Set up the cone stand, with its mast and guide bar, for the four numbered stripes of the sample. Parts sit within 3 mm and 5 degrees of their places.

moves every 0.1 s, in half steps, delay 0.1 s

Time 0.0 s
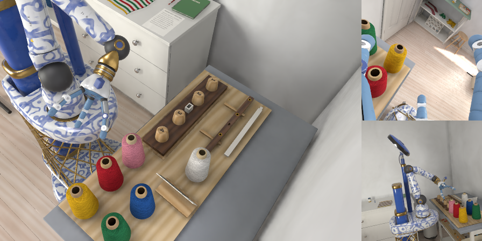C555 R444673360464540416409503541142t500418647i571541647m429541647e402609443

hold
B498501500
B494504500
B488508500
B482513501
B476516501
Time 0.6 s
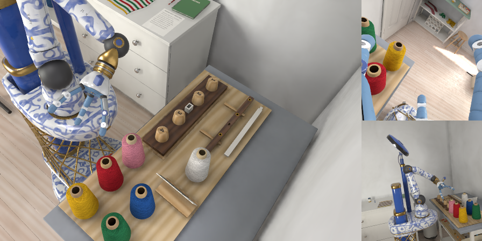C555 R443673364464540416409503541142t500418647i571541647m429541647e401609446

B472520501
B468522501
B465524501
B462526501
B461527501
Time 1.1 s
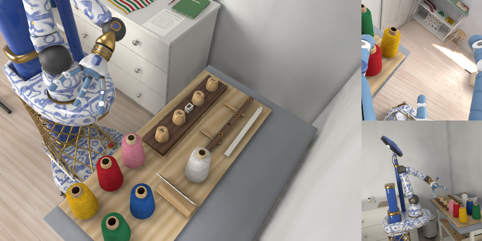C555 R439673381464540416409503541142t500418647i571541647m429541647e396609464

B460527501
B461526501
B463526501
B466524501
B469521501
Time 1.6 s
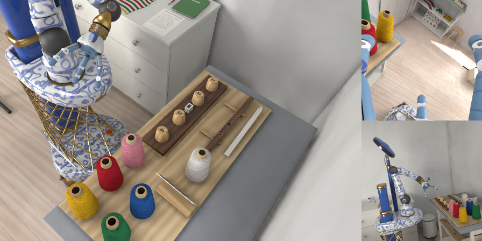C555 R432673408464540416409503540142t500418647i571541647m429541647e390609488

B473518501
B479515500
B485511500
B491506500
hold
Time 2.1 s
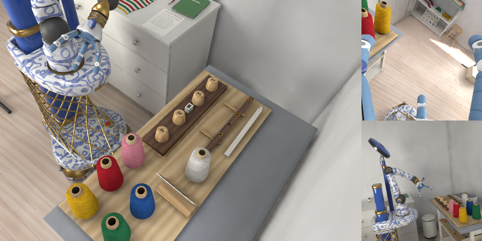C555 R428673421464540416408503540142t500418647i571541647m429541647e386609503

hold
hold
hold
hold
hold
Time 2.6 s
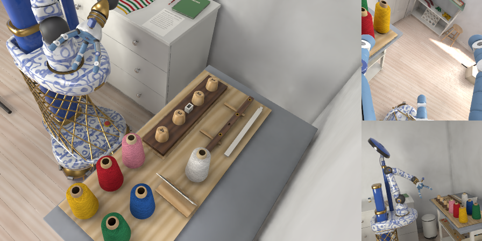C555 R428673422464540416409503540142t500418647i571541647m429541647e385609504

R501502499500502494500
R506504497501506487500
R510506495500510479500
R515508492499512472500
R518510492498518463500e509494481
R522512488501522455500e509494476
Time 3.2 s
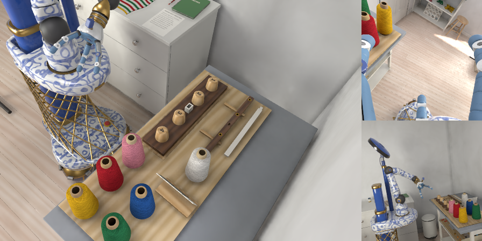C555 R430674421465545418413516546142t500418647i571541647m429541647e386609503

R528514485500528446500e510494474
R530516484500534441500e514494472
R534516480498540436500e517494469
R537516477498546431500e518494465
R543516474499552426500e520494464
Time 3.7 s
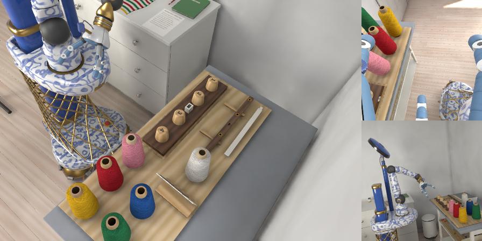C555 R437679417469561427447553566142t500418647i571541647m429541647e390607495

R544514470501560422500e519494461
R546512464501568419500
R551510459499574418500
R550508454500580416500
R550506445503588416500
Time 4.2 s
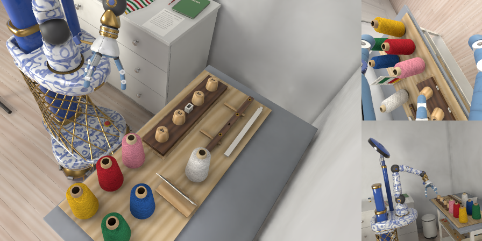C555 R450683409481579441534562571142t500418647i571541647m429541647e396606484

R548504438505594415500
R548502433506598416500
R545500427506600419500
R542496422508602420500
R537496415510604420500
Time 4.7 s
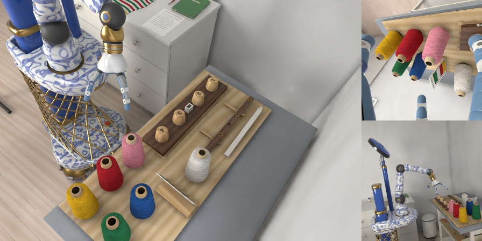C555 R464684393499588453600504505142t500418647i571541647m429541647e402607470

R531494409510606420500e522514455
R525492404512606424500
R520490404514602426500
R512490400514600426500
R507490401514598429500
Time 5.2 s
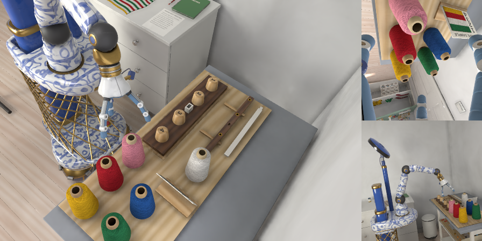C555 R472682369517588455543452423142t500418647i571541647m429541647e408611456

R503490405514594431500
R497488408512588433500e508520459
R493488410513582436500e505520459
R489488414511576440500e507520463
R488490421510570441500
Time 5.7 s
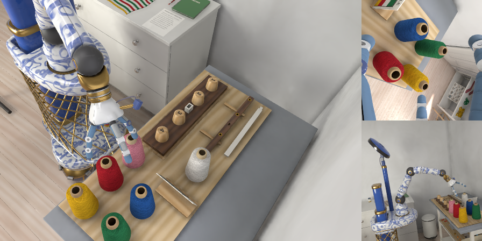C555 R473680343528580447444468424142t500418647i571541647m429541647e412617444

R485490427509564446500
R484490434508556450500
R485490443506550454500
R485490451505544459500e500514479
R487492458504536466500
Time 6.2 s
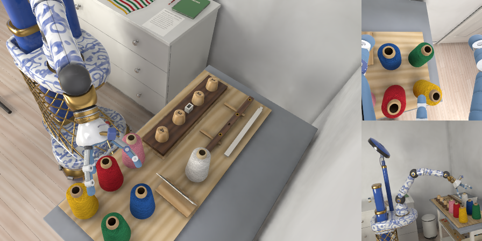C555 R469677324531571437406512468142t500418647i571541647m429541647e414622436

R487494464504528471500
R492494473503522476500
R493494480502518483500
R497498489501510490500
R498500493
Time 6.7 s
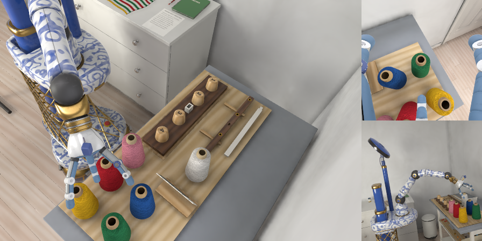C555 R466675315531566431407536493142t500418647i571541647m429541647e415625432

R497500497499502499500
hold
hold
R500502500
R500514500t500506500i495497500m505497500
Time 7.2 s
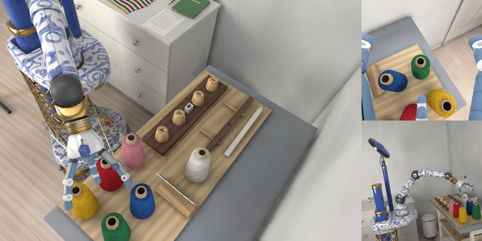C555 R466675314531565430408538495142t500418647i571541647m429541647e415625432

R501530501t500512500i490494500m510494500
R500550500t500511500i490494500m510494500
R500560500t500509499i491495499m509495499
R500554500t500506500i491495500m509495500
R501540501t500505500i496498500m504498500
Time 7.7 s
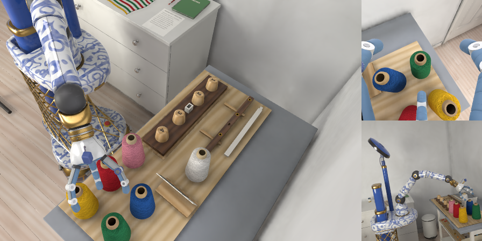C555 R466684314531565430408538495121t500431647i559534647m441534647e416627431

R500520500t500506500i496498500m504498500
Rt500501500i499499500m501499500
Rt500505501i485491500m515491500
Rt500499500i499499500m501499500
Rt500502500i499500500m501500500
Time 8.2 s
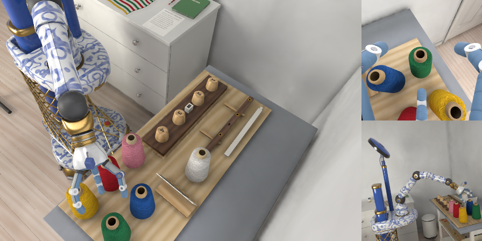C555 R466690314531565430408538495108t500437647i553531647m447531647e416628430

R500502500t500501499i505503499m495503499
R504520498
R510542492501498499500t500501500
R511566485i501500500
R509582478
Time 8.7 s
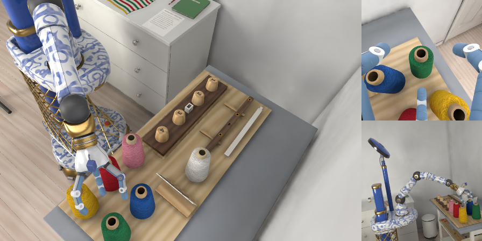C555 R467692314531565430408538495103t500440646i551530646m449530646e417629428

R512588478
R513584480
R509572484
R506556487
R504532493
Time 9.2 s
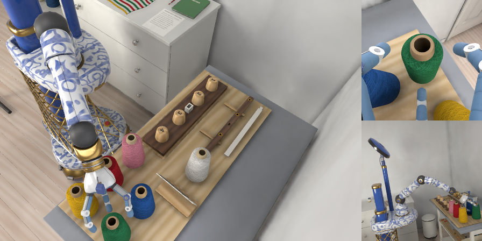C555 R470715308532565431408539494104t500440647i552530646m448530646e421641419

hold
hold
hold
Rt500508500i493497501m506496501
Rt500517500i485492501
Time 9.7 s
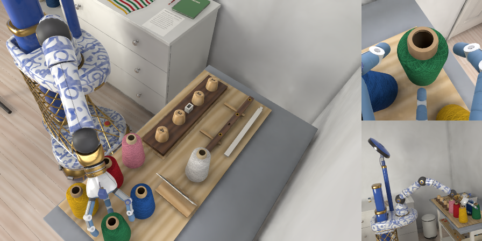C555 R470720307532565431408539494103t500440647i552530646m449530646e421643417

Ri486492500m505497500
hold
Ri495497499
Rt500506499i494496499
Rt500508497i492494498
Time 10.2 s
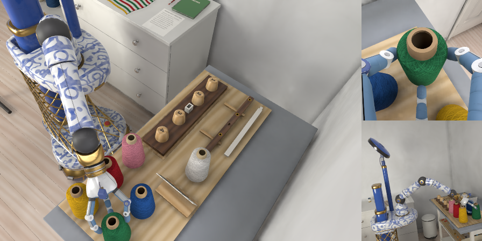C555 R470719307532565431408539494080t500455647i539523647m454526646e421643417

Rt500510497i491493498
Rt500510497i490491498
Rt500510499i489489498
Rt500510500i488487498
hold
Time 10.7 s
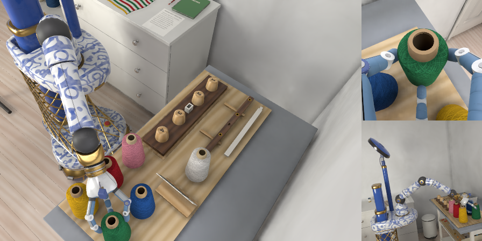C555 R471719307532565431408539494078t500457646i538524646m454526646e421643417

R499498499
R499480499
R499454499
R500420500
R500398500e488468522
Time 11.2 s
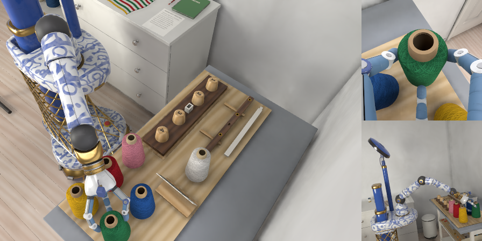C555 R470713307532565431408539494077t500457647i537524647m454526646e421641418

R500388500e487470520
R500386503e490472520
R506388514500498500500
R515394528500494500500
R525410547500490500500
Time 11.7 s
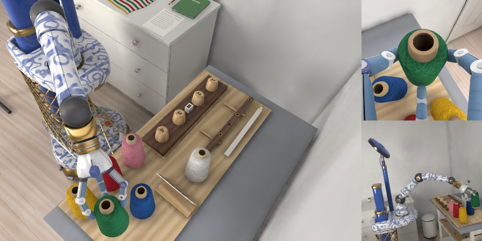C555 R471685309532565432408539493077t500457647i537524647m454526646e418633425

R534426569500486500500
R542450584500484500500
R548472593500482500500
R551492595500482500500
R550502597500482500500
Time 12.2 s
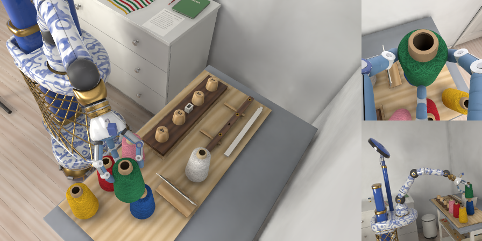C555 R482670329541565436410539481077t500457647i537524647m454526646e416622437

R550512597500482500500
R550518597501480501500
R548518595501480501500
R550518597501480499500
R550518597501482499500
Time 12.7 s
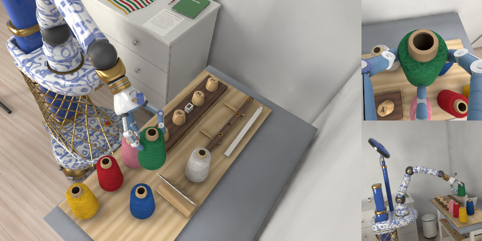C555 R495674355552565444414538465077t500457647i537524647m454526646e413615450

R550518597501482501500
R550518597501482501500
R548520595501482499500
R548518595501480499500
R550518597500480500500
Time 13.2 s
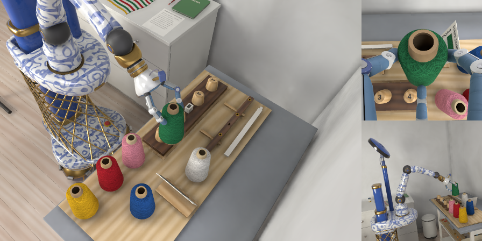C555 R509680381560565453421539452077t500457647i537524647m454526646e413612459

R550518597500480500500
R551518598500482500500
R550518597500482500500
R550518597500482500500
R548520595501480501500
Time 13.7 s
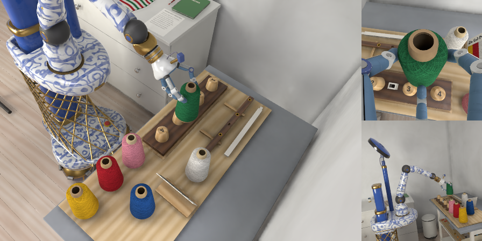C555 R522685407567565464431538439077t500457647i537524647m454526646e415611465

R551518595501480499500
R553518597501482499500
R551518598500482500500
R548518598500480500500
R548518595500480500500
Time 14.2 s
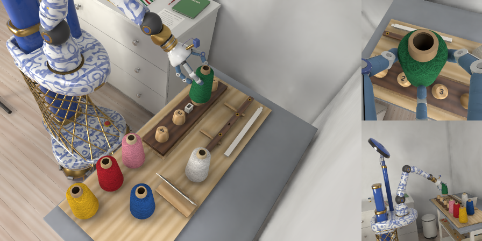C555 R536690433572565476442538428077t500457647i537524647m454526646e421612470

R550518597501482499500
R550518597501482499500
R548516595500482500500
R545516590500482500500e534516510
R536514573501484499500
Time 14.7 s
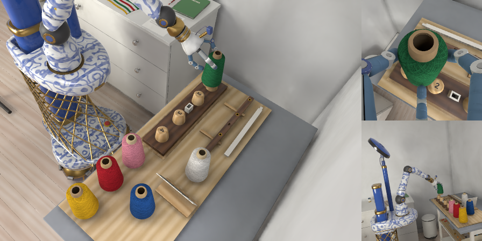C555 R549695458575565489454538420077t500457647i537524647m454526646e430615475

R525508550501490499500
R512502525
R503500508499498499500
R499500499
hold
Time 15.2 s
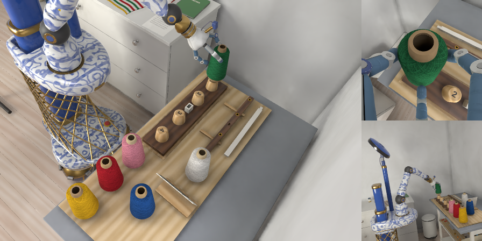C555 R554697467576565493460538417077t500457647i537524647m454526646e435618477

R500500500
R497514497
R493530496497500500500
R493546496
R496554499
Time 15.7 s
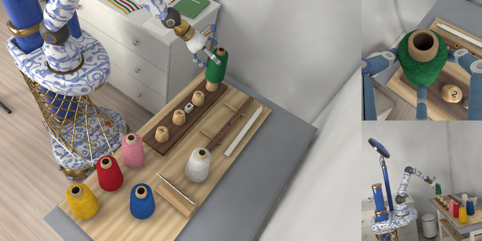C555 R553701467576565493460537416077t500457647i537524647m454526646e436618477

R499552499
R500544500
R499534501
R500522500
R499510499
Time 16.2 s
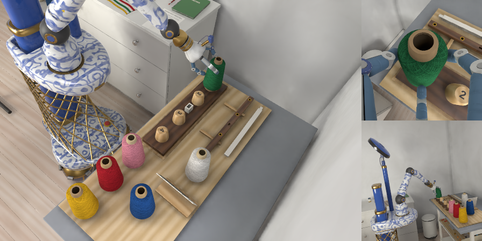C555 R553713467576565493460537416077t500457647i537524647m454526646e442622478

hold
hold
hold
Rt500489500i510506500m494504500
Rt500468497i522513499
Rt500467496i522513498
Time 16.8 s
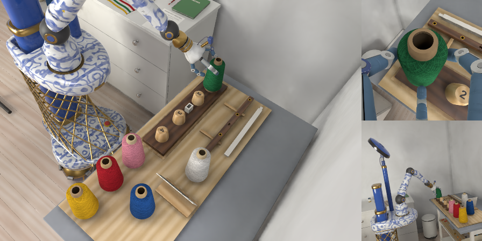C555 R553714467576565493460537416085t500452647i540526647m452528647e442622478

R500500500t500480497i515508498
Rt500504500i500499499
Rt500513502i495495500
Rt500513502i494495501
hold
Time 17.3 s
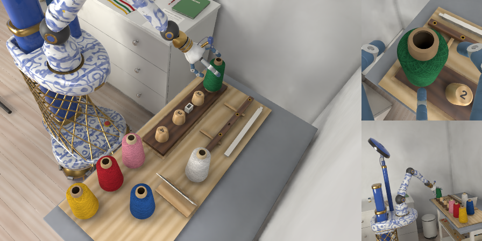C555 R553714467576565493460537416109t500435646i554533646m449530646e443623478

hold
R494478500t500499500i499499500
R487456494t500499500i497498500m503498500
R475434477500504500500t500507500i488492500m512493500
R471424457500508500500t500502500i497498500m502499500
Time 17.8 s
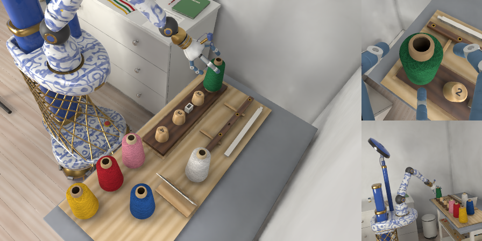C555 R551708466576565492460537416102t500439647i550530647m450529646e439620478

R469432436500512500500i503502500m496502500
R468448417500516500500
R471466404500518500500
R476480399500518500500i502501500
R478490393499518499500
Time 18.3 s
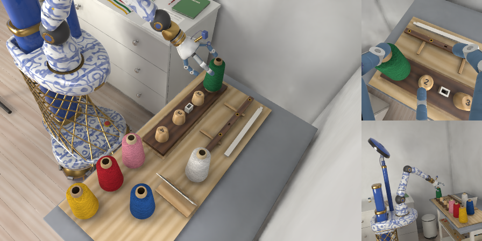C555 R543694446574564483449537422102t500441647i551530647m449529647e428614473

R478494393499520499500
R478494393499520499500
R478494396500520500500
R477496395501518499500
R478496393500518497500
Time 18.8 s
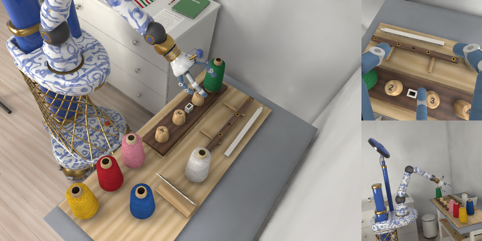C555 R538693420571564471438538431103t500441647i551530647m449530646e426615466

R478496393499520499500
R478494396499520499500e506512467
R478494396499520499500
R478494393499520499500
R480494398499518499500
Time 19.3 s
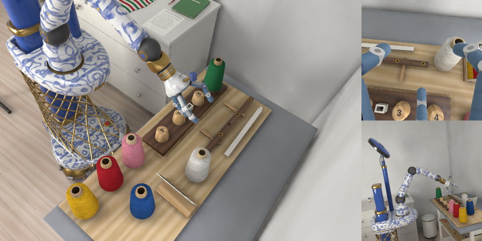C555 R532691392566563459428539443103t500441647i551530647m448530646e427618456

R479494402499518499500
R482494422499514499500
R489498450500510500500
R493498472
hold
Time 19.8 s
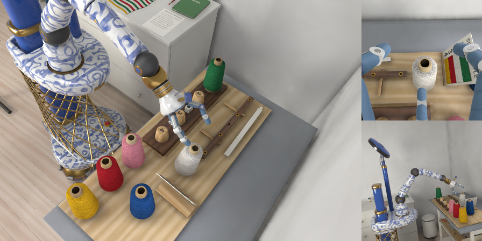C555 R527690370560563450421539453103t500441647i551530647m448530646e430622448

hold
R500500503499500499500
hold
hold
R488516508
